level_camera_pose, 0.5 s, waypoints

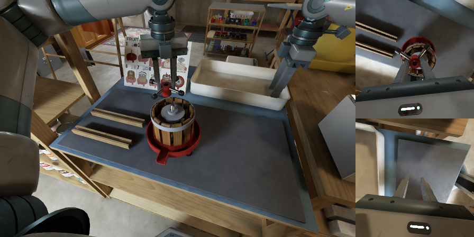R 351 324 453, 0 100 0, -29 0 -96, 40. L -41 303 440, -1 100 1, 98 0 20, 37. Base. Head 17 46. Camera 583, 0 72 69, 100 0 0
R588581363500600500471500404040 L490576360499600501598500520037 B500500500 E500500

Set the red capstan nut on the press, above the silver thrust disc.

L495579352500600500598500520000
